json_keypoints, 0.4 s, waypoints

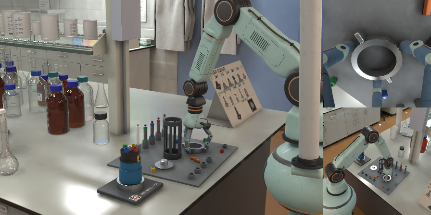R 450 -118 825, -1 0 -100, 85 53 -1, 83, tips 0 -49 147, 43 25 147, -43 25 147. Base. Camera -303 1311 1446, 52 -81 -27, -84 -54 1
{"arm": {"points": [450.3, -117.3, 945.0, 405.9, -144.9, 825.3, 493.2, -90.3, 824.6], "thumb": [0.0, -48.9, 146.7], "index": [43.1, 25.1, 146.7], "middle": [-43.1, 24.9, 146.8]}, "base": [0.0, 0.0, 0.000]}

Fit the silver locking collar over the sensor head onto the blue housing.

{"arm": {"points": [450.3, -117.3, 945.0, 416.2, -138.5, 825.3, 482.8, -96.7, 824.7], "thumb": [0.0, -28.7, 143.4], "index": [19.2, 10.4, 141.8], "middle": [-18.9, 11.0, 141.6]}, "base": [0.0, -0.2, 0.000]}
